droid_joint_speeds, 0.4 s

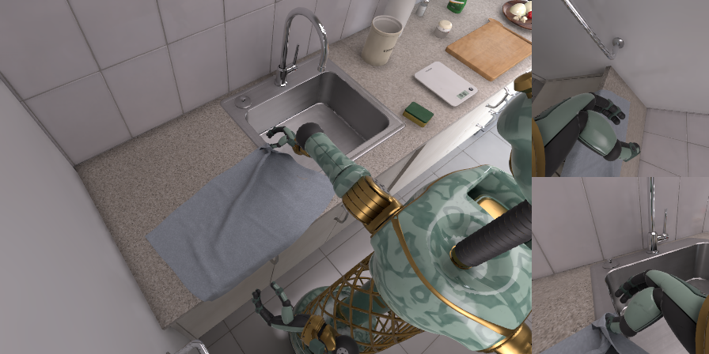R joints 135 102 -73 75 -24 66 99, -21 -617 940, 63 -53 -58, -64 -77 0, 36, tips 13 15 104, 18 64 105, 4 63 105. L joints 53 13 89 105 -5 25 19, 323 -191 1098, -7 -96 26, -64 24 73, 42, tips 13 -12 104, 18 -66 105, 4 -67 105. Torso joints 831. Camera 453 -81 1867, -35 -39 -85, -80 60 5

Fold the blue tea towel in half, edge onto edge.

[-0.05, -0.03, -0.02, 0.08, 0.00, 0.07, 0.04, 0.57, 0.000, 0.000, 0.000, 0.000, -0.002, -0.001, 0.000, 0.000, 0.000, 0.00, 0.00, 0.01, -0.02, 0.01, -0.03, 0.02, 0.47, 0.000, 0.000, 0.000, 0.000, 0.000, 0.000, 0.000, 0.000, 0.000, 0.000]
